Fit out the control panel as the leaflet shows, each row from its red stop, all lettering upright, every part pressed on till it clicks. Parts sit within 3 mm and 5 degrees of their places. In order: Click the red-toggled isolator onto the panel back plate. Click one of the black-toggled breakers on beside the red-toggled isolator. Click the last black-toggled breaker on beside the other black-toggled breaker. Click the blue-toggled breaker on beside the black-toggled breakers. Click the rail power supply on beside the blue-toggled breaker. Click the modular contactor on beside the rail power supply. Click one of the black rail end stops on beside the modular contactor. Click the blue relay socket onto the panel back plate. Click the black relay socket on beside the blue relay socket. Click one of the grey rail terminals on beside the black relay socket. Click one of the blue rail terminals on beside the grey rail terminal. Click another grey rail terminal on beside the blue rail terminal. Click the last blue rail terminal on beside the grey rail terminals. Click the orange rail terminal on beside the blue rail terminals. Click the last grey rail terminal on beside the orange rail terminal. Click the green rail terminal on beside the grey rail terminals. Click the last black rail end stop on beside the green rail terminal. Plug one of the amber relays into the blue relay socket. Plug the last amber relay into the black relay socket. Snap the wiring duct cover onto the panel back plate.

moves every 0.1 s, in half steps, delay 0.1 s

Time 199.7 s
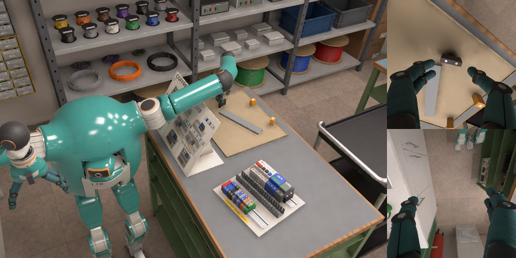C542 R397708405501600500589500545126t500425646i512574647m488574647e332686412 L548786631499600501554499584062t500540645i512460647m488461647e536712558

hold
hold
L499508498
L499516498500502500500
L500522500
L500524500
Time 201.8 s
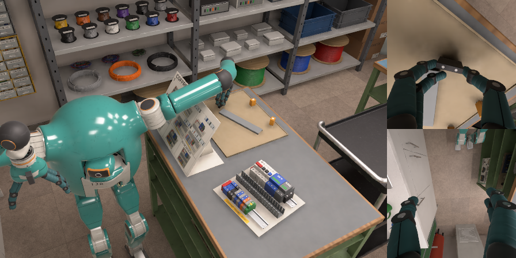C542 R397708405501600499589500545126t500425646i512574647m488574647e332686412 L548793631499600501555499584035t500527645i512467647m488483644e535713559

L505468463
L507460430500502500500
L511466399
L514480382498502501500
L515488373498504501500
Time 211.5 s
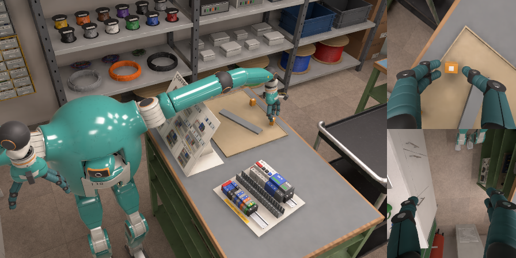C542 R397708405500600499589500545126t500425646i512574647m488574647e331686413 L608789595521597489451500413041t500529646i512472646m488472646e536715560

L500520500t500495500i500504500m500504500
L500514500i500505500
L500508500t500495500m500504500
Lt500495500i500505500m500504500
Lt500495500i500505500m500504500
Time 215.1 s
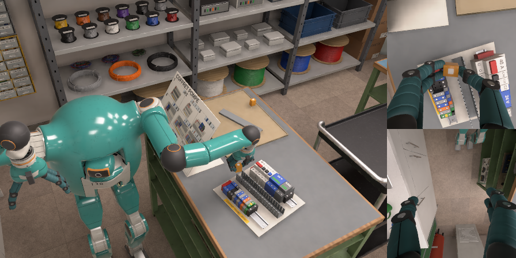C542 R397708405500600499589500545126t500425646i512574647m488574647e331686413 L555776499495597525596497529022t500519645i512480647m488479646e490717451

L466518442499456503500
L480522465499474503500
L493516485499488503500
L499512496
L500510500t500481493m500517494
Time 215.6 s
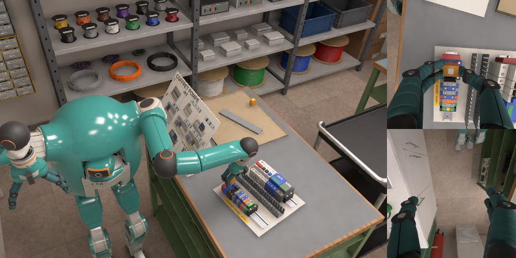C542 R397708405500600499589500545126t500425646i512574647m488574647e331686413 L547780485486597521579498561022t500519645i512480647m488479646e484722449

L500508500
hold
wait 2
L501502502
L501506502498498501500
L501512502496498501500
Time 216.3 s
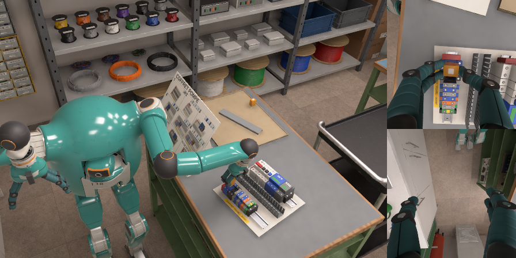C542 R397708405500600499589500545126t500425646i512574647m488574647e331686413 L547782485486597521579499561022t500519645i512480647m488480646e484723449

L500514500496498499500
L500514500
L500514500
L500514500
L500518500
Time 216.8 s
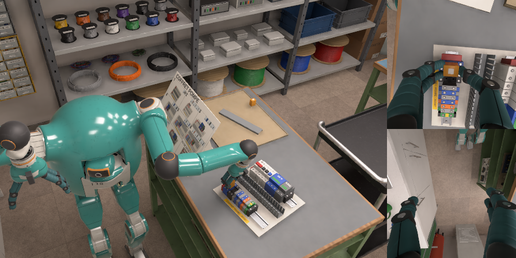C542 R397708405500600499589500545126t500425646i512574647m488574647e331686413 L547785485485597518578500562022t500519645i512480646m488480646e485724449

L500520500
L500524500
L500522500
L500518500t500480491i500515495m500515495
hold
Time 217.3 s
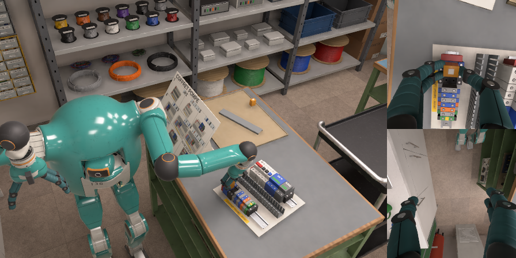C542 R397708405501600500589500545126t500425646i512574647m488574647e331686413 L547787485486597519578500562022t500519645i512480646m488480646e485725449

hold
L500510500e503496501
L500502500
L500500500
L500498500
L500496500
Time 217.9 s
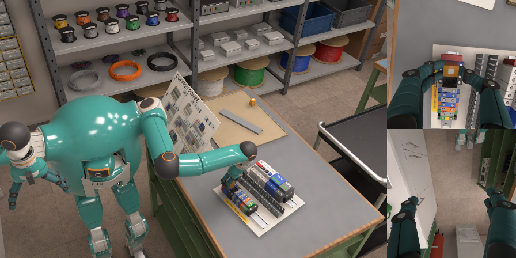C542 R397708405500600500589500545126t500425646i512574647m488574647e331686413 L547787485485597518578500562022t500519645i512480646m488480646e485724449

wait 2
L500506500
L500512500t500485494i500512496m500512496
Lt500495498i500504499m500504499
L500508500t500501500i500499500m500499500
Lt500502500i500498500m500498500
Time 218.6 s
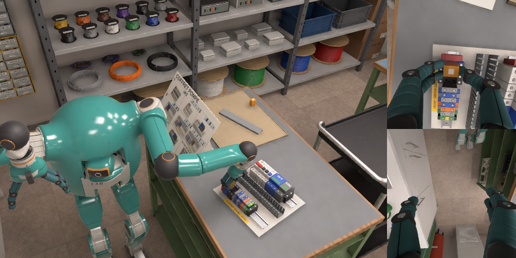C542 R397708405501600499589500545126t500425646i512574647m488574647e331686413 L547787485486597518578500562024t500520645i512480646m488479646e485724449

L500504500t500503500i500497500m500497500
L501492502t500504500i500496500m500496500
L501474504t500505500i500496500m500496500
L511450520t500507500i500495500m500495500
L524434541499502498500
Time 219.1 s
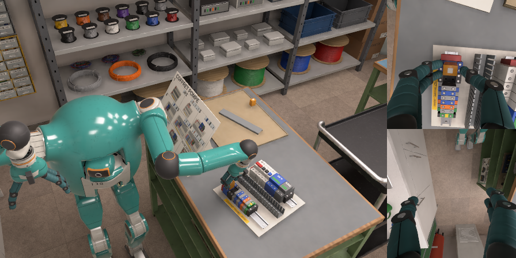C542 R397708405501600499589500545126t500425646i512574647m488574647e331686413 L547784486485597519578500562034t500525645i512475646m488474646e485723449

L542446575500504494500
L555470602500504494500
L559492615499504492500e585482541
L558502620499506492500
L555506621499506492500
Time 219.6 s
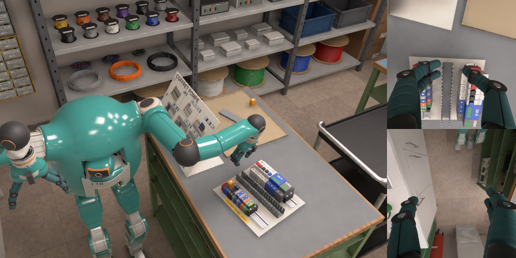C542 R397708405501600500589500545126t500425646i512574647m488574647e331686413 L560774510491598518580496559041t500530645i512472646m488471646e501715456

L551508622501504491500
L548508621501504489500
L546506622499506490500
L543506623499506490500
L539508624499504492500
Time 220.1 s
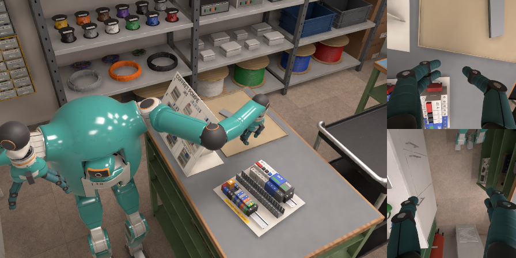C542 R397708405501600499589500545126t500425646i512574647m488574647e331686413 L572776540499598517583491556041t500530645i512472646m488471646e523714474

L535508625499504492500
L533508626499504490500
L529508627499506490500
L526506628501506489500
L524506629499504490500
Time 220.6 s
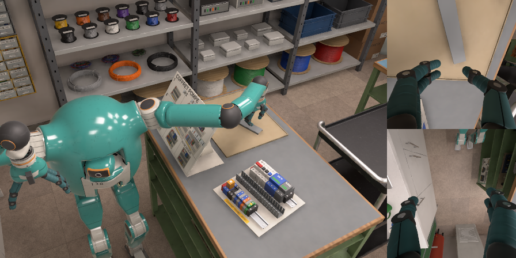C542 R397708405501600500589500545126t500425646i512574647m488574647e331686413 L582778579507598516584485552041t500530645i512472646m488471646e539713502

L522508630499504492500
L518508631499504492500
L515508628499504490500
L511508623499506490500
L507508611499506492500
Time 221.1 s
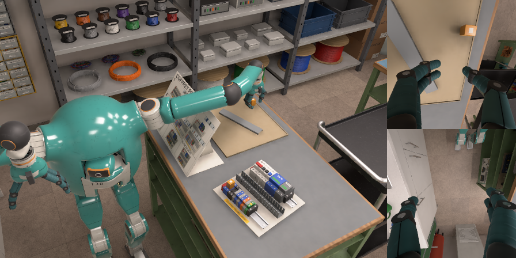C542 R397708405501600500589500545126t500425646i512574647m488574647e331686413 L587780614515598514585480548041t500530645i512472646m488471646e542714537

L506508589500502494500
L505508566500502494500
L504510537
L501510516
L502508506
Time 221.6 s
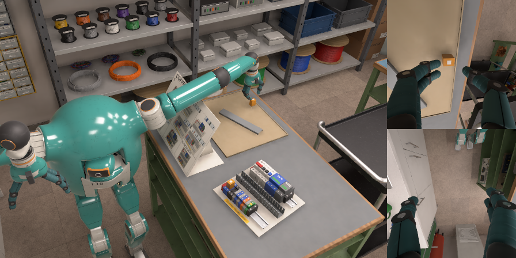C542 R397708405501600500589500545126t500425646i512574647m488574647e331686413 L588782633520597512586476546041t500530645i512472646m488471646e533714565

L501508502
hold
L500502500
hold
hold
L499510498
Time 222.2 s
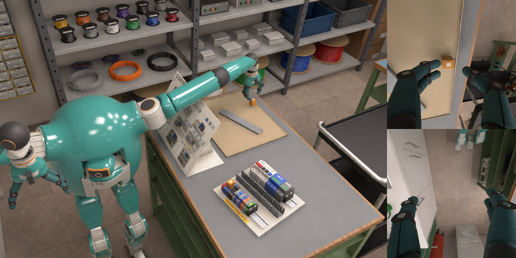C542 R397708405500600499589500545126t500425646i512574647m488574647e331686413 L588784633520597513585476546041t500530645i512472646m488471646e532714566

L499520498
L500528500
L501532502
L500530500
L500524500t500497500i500504500m500504500
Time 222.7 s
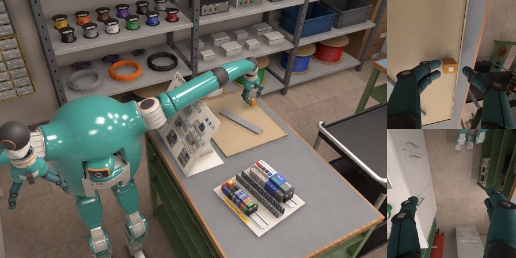C542 R397708405501600499589500545126t500425646i512574647m488574647e331686413 L588790633520597513586476546041t500530645i512472646m488471646e532715568

L500516500t500496500i500505500m500505500
L500508500t500496500
Lt500496500i500505500m500505500
Lt500496500i500505500m500505500
L500500500t500496500i500505500m500505500
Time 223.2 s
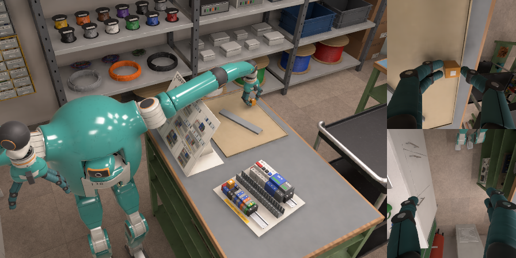C542 R397708405500600499589500545126t500425646i512574647m488574647e331686413 L588793633520597513585476546031t500525645i512477646m488477646e531716569

Lt500496500i500505500m500505500
Lt500499500i500501500m500501500
Lt500492498i500506498m500505498
Lt500485494i500511496m500511496
Lt500480491i500515494m500515494
L500498500t500481492
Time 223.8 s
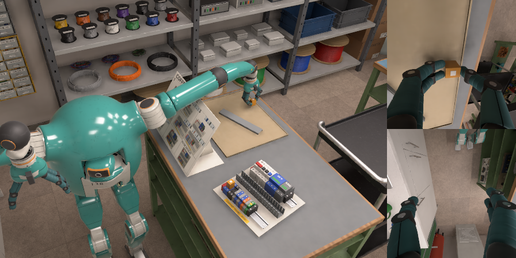C542 R397708405500600499589500545126t500425646i512574647m488574647e331686413 L587793633520597513586476546024t500521645i512480646m488480646e531716569

L501490497i500516494m500516494
L501480491i500517494
L504468461498498501500
L506458429e542478398
L508460396500498500500e542474366
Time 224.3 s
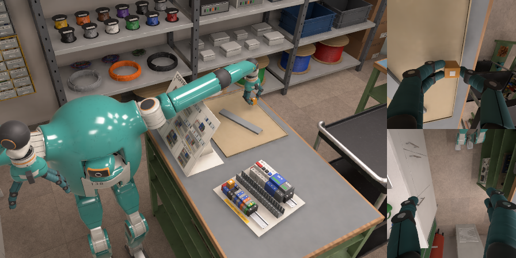C542 R397708405500600499589500545126t500425646i512574647m488574647e331686413 L588789630520597512585477547023t500520644i512480646m488480646e534714563

L507466375501496497500e532470355
L502476371500496500500e516476358
L495482371501496502500
L493484372499496503500
L491482370498496501500
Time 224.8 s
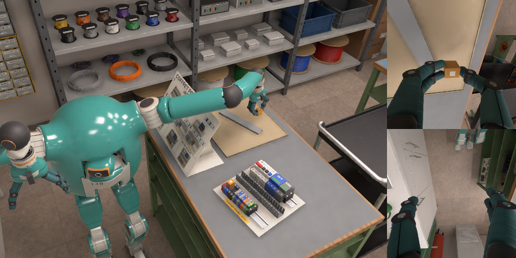C542 R397708405500600499589500545126t500425646i512574647m488574647e331685413 L589780594521597514583475549023t500520644i512480646m488480646e541708525

L485484372498496501500
L481484373500496500500
L476482375499496503500
L471482375499496503500
L470484377
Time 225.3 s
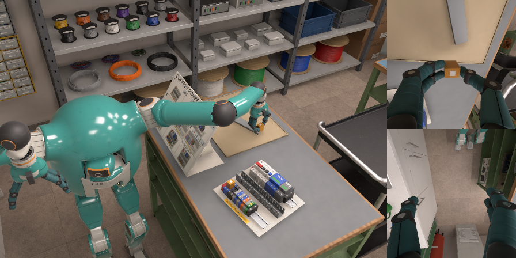C542 R397708405500600499589500545126t500425646i512574647m488574647e331685413 L585775559520597514581475553023t500520644i512480646m488480646e532703493

L466484378500496500500e429508401
L461482380498496501500e423512407
L456482380498496501500e416510416
L452482381498496501500e409504427
L449484382501496502500e403502437
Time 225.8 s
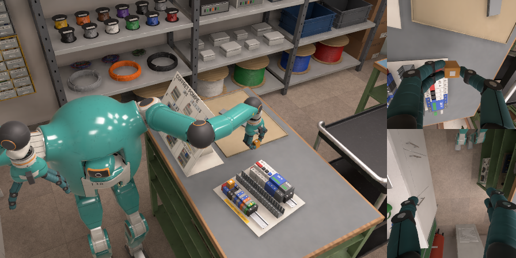C542 R397708405500600499589500545126t500425646i512574647m488574647e331686413 L575771525521597515579474556023t500520644i512480646m488480646e512704467

L447482383501496502500e397506443
L441484385498496501500
L437490386498496501500
L435500391
L441524406501498502500
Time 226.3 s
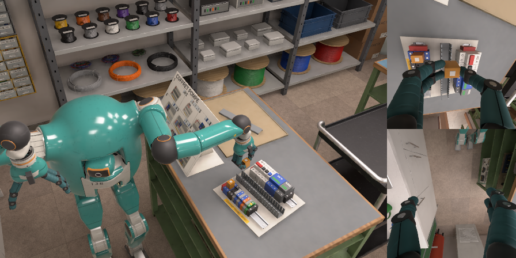C542 R397708405500600500589500545126t500425646i512574647m488574647e331685413 L559767493521597515577474559023t500520644i512480646m488480646e483707451

L452548425
L470558455498498501500
L487552481
L496536495e497514497
L499520498e502502499
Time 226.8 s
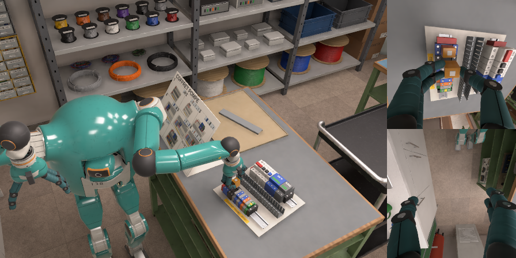C542 R397708405500600499589500545126t500425646i512574647m488574647e331685413 L550780479520597515576475560023t500520644i512480646m488480646e467718447

L500510500
L500508500
hold
Lt500483494m500517494
hold
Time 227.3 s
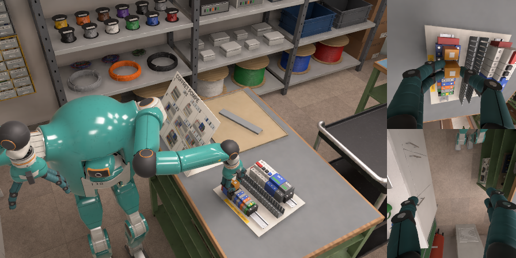C542 R397708405501600499589500545126t500425646i512574647m488574647e331686413 L550782479520597515576475560023t500520644i512480646m488480646e467719446

hold
L501502502497500503500
L503506501494502508500
L503510501494502508500
L503514501496502506500
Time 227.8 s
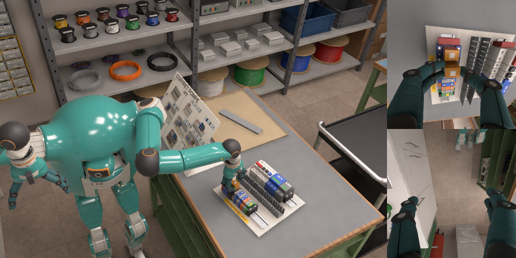C542 R397708405501600499589500545126t500425646i512574647m488574647e331686413 L550783479517598512577479560023t500521645i512481646m488481646e470718447

L501516502497500503500
L500514500499500503500
L500514500
L500516500
L500522500m500515495
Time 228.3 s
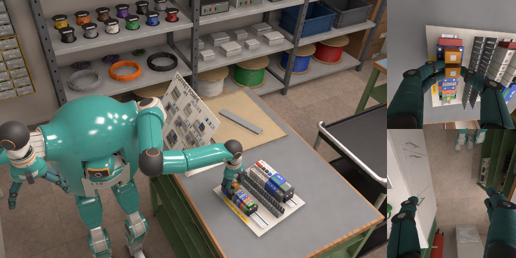C542 R397708405501600499589500545126t500425646i512574647m488574647e331686413 L550786480515598510578482560023t500521645i512481646m488481646e472718447

L500528500
L503528501t500480492i500514495m500513496
L503526503
hold
L505522503
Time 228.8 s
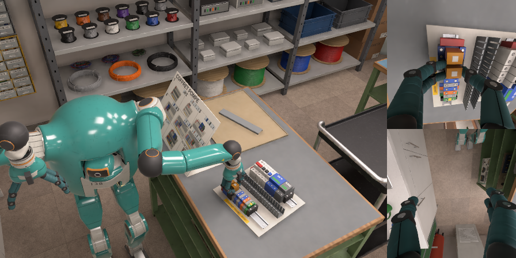C542 R397708405501600500589500545126t500425646i512574647m488574647e331686413 L550787479515598509578483560023t500523645i512483645m488484642e472719447

L505516503
L505508503
L503504503
L503502503
hold
hold
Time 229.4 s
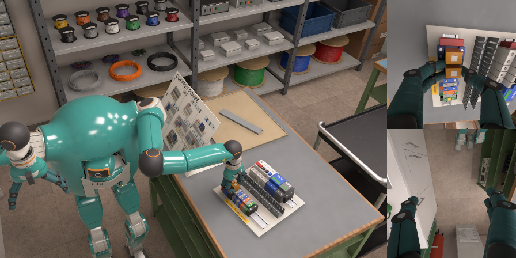C542 R397708405500600500589500545126t500425646i512574647m488574647e331686413 L550786479514599509578483560023t500522645i512483646m488483644e472719447

L503498501
L503492501
L503484503t500481493i500515495m500514496
L501478502
L500482500i500516494m500516495
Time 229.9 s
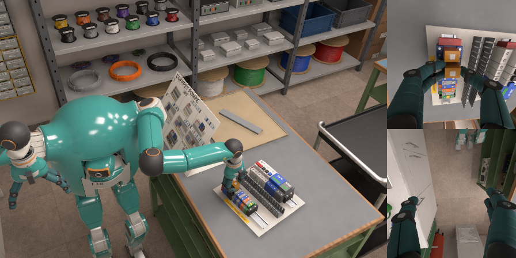C542 R397708405500600499589500545126t500425646i512574647m488574647e331686413 L550784480514598510578483560023t500521645i512481647m488482645e472718447

L500490500
hold
hold
hold
L500504500497502503500
L500508500494502506500
